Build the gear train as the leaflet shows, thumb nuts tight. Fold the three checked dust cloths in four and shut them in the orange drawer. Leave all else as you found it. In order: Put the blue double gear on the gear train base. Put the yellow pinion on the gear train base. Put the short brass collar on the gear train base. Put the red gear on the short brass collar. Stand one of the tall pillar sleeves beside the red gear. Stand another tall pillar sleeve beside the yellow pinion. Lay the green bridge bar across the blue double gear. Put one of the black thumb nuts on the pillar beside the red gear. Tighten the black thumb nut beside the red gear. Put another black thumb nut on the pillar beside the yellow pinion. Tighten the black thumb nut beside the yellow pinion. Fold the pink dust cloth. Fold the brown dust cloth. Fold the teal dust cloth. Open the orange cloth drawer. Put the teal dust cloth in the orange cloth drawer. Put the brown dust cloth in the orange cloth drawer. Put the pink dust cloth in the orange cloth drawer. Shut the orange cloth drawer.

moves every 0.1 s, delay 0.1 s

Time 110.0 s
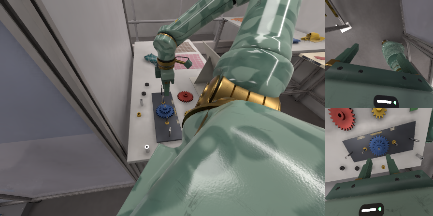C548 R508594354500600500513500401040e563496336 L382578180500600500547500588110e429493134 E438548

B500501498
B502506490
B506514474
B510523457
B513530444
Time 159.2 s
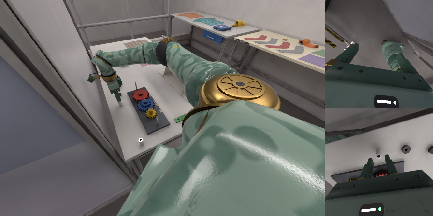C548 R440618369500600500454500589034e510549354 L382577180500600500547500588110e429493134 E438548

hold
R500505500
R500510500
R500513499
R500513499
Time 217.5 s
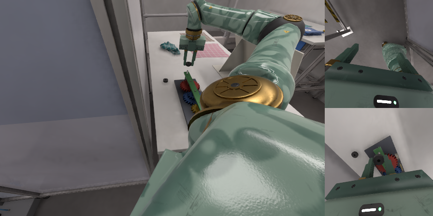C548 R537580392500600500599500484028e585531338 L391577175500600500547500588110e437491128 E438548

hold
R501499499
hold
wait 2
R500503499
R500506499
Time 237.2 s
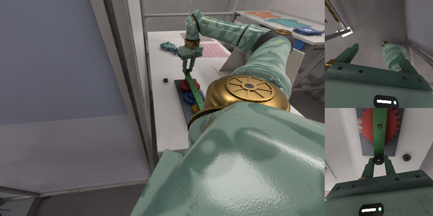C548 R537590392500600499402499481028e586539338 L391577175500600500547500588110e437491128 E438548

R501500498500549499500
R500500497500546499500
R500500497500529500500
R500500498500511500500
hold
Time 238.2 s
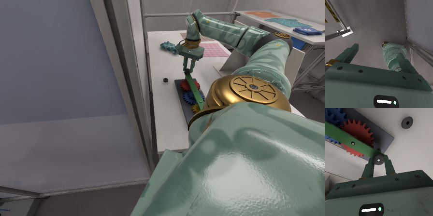C548 R538590392500600499434500575028e585542338 L391576175500600500547500588110e437491128 E438548

R498500498501549500500e500508501
R498500499501548500500
R498500499501548501500
R498500499501549501500
R498500500501549501500
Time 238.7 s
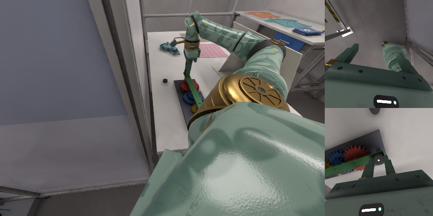C548 R537591392500600499516501599028e585546339 L391578176500600500547500588110e436492128 E438548

R498500500502545500500e501508500
R498500501502529500500
R498500501
hold
R498500501501501500500
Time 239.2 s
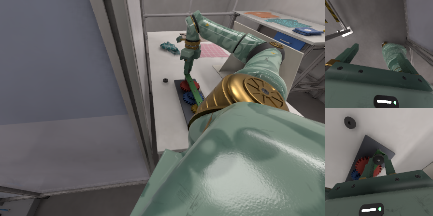C548 R537590392500600499562501578028e585547339 L391577175500600500547500588110e437491128 E438548

hold
hold
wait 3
R498500501501500501514
hold
hold
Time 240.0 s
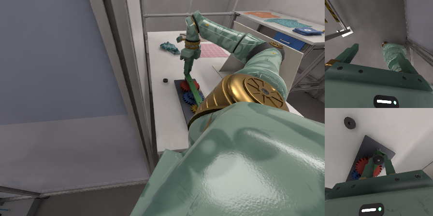C548 R537590392499600499563501578042e585547339 L391577175500600500547500588110e437491128 E438548

hold
hold
hold
R500500500500489500500
R501500500500469499500
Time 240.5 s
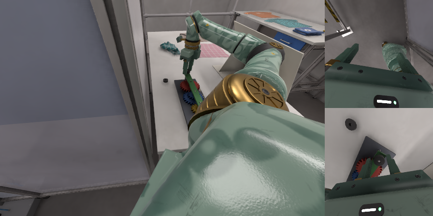C548 R537591392499600500562501578042e585547339 L391577175500600500547500588110e437491128 E438548

R501499500499454500500
R500499499499449500500e500496501
R500500500499448500500
R500500500500449500500
R501500499500449500500
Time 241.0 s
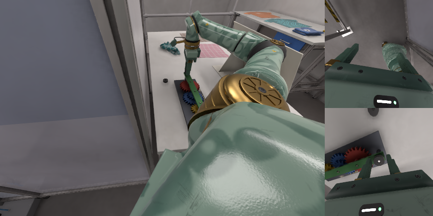C548 R537591392500600499483501599042e585544339 L391578176500600500547500588110e437492128 E438548

R500499499500449500500e500496500
R500499500499449500500
R500499500499448500500
R501499500499448500500e501496499
R501500500500449500500
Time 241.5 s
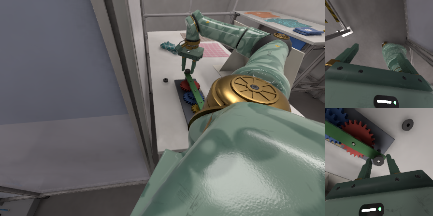C548 R537590392500600499411500545042e586541338 L391577175500600500547500588110e437491128 E438548

R500500500500449500500
R500500500500449500500
R501499500499449500500e500497500
R501499500499449500500
R500499500499448500500
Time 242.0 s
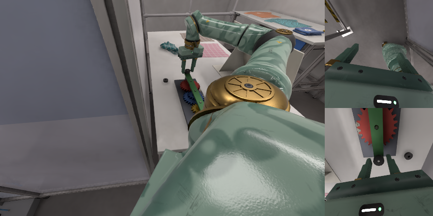C548 R537590392500600499411500455042e586538339 L391577175500600500547500588110e437491128 E438548

R500500500500448500500
R500500500500449500500e501498499
R501499500499449500500
R500499500499449500500
R500500500499448500500
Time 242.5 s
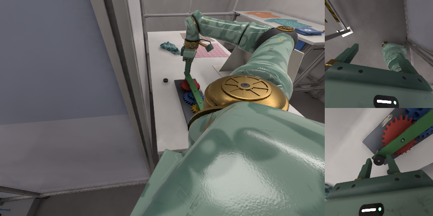C548 R537590392500600500483500401042e586536338 L391577175500600500547500588110e437491128 E438548

R500500499500449500500e501497499
R501499500500449500500
R501499500499449500500
R500500500499448499500e499498501
R500500500499449500500
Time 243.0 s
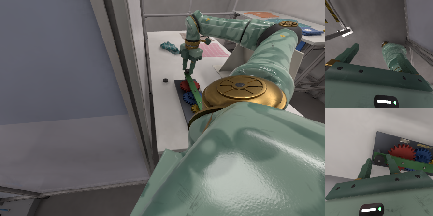C548 R537591392500600500569500428042e586534338 L391577175500600500547500588110e437491128 E438548

R500499499499449500500
R501499499500460500500
R500499500500479500500
hold
R500500500
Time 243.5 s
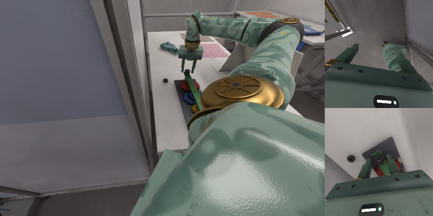C548 R537591392500600500599501485042e585532338 L391577175500600500547500588110e437492128 E438548

hold
hold
hold
R500500500500500500473
hold
hold
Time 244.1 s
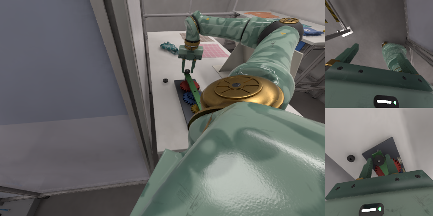C548 R537591392500600500599501485028e585532338 L391577175500600500547500588110e437492128 E438548

hold
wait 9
R500500500500518500500
R500500500501535500500e501507500
R500500500501543500500
R500500500501543500500
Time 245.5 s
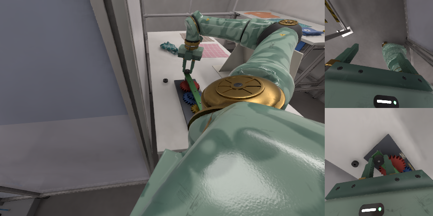C548 R537591392500600500585500447028e585534338 L391577175500600500547500588110e437492128 E438548

R500500500501543500500
R500500500501543500500
R500500500501543500500e501504499
R500500500501543500500
R500500500502543500500
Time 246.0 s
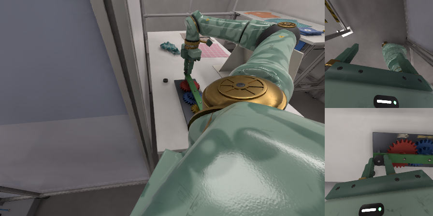C548 R537590392500600499523499403028e585535338 L391577175500600500547500588110e437491128 E438548

R500500500502540500500e501505500
R500500500501526500500
R500500500501510500500
hold
hold
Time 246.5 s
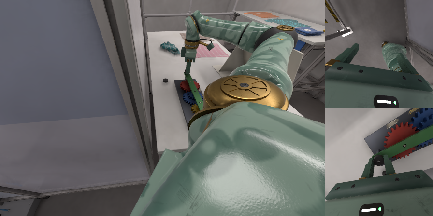C548 R537591392500600499484499401028e585536338 L391577175500600500547500588110e437491128 E438548

R500500500501518500500
R500500500502536500500
R500500500502544499500
R500500500502545499500e501506499
R500500500502545500500
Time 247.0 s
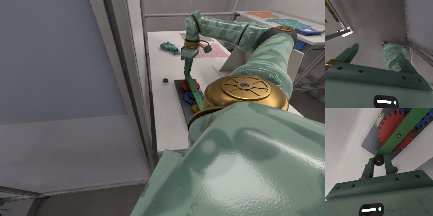C548 R537590392500600499433499426028e585537338 L391577175500600500547500588110e437491128 E438548

R500500500501545500500
R500500500501545499500
R500500500501542499500e500507501
R500500500501527499500
hold
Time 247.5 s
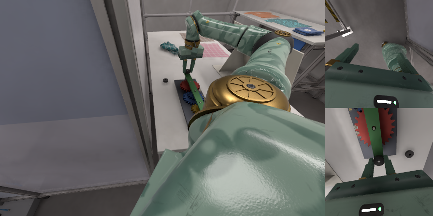C548 R537591392500600499401499488028e585541339 L391578176500600500547501588110e436492128 E438548

hold
R500500500501500499500
hold
hold
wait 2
R500500500501518499500
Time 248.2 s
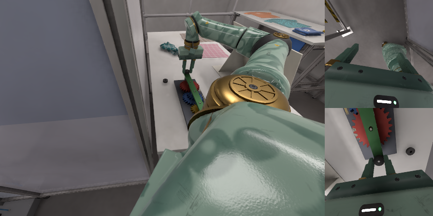C548 R537591392500600499401500490028e585541339 L391578176500600500547500588110e436492128 E438548

R500500500501536499500
R500500500501545499500
R500500500501545499500
R500500500501545499500e499506501
R500500500501545500500
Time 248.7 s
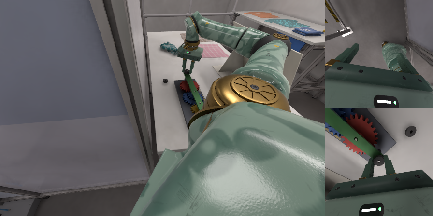C548 R537591392500600499420500560028e585542339 L391578176500600500547500588110e437492128 E438548

R500500500501545500500
R500500500501542500500
R500500500501527500500
hold
hold
